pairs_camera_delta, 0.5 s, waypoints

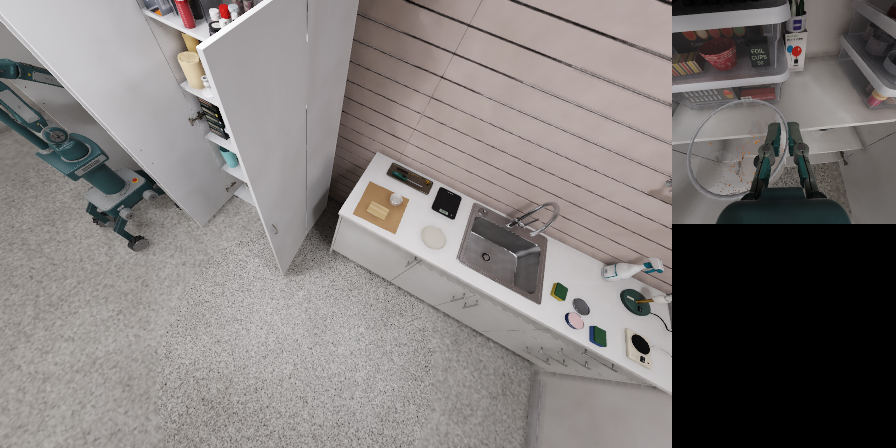R -1448 -920 1539, 43 -46 78, 84 53 -16, 7. Base. Camera 1721, 12 -44 -89

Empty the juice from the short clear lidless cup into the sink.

position x=+0 y=+0 z=+0 rotation rx=+0.0 ry=-0.5 rz=-0.3 grip=-7 | base forward=+0 left=-1 turn_left=+0.0
